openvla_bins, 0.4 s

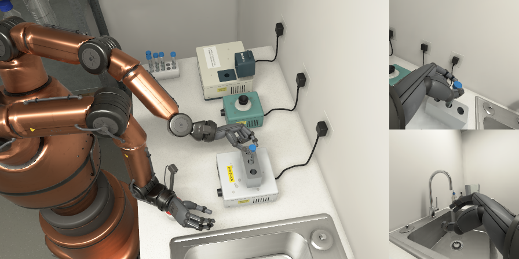R 40 244 1032, 95 24 19, 7 41 -91, 35, tips 13 16 105, 20 63 105, 5 63 105, -9 34 56. L 163 52 1068, 70 71 -10, -68 62 -39, 7, tips 12 -26 104, 13 -56 105, 5 -37 56, -9 -35 49. Camera 1118, -7 -58 -81

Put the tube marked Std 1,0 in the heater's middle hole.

128 128 128 128 128 128 112 128 128 128 128 128 128 128 128 128 128 128 128 129 133 135 128 128 128 0 128 128 128 128 128 128 128 128 128 128 128 128
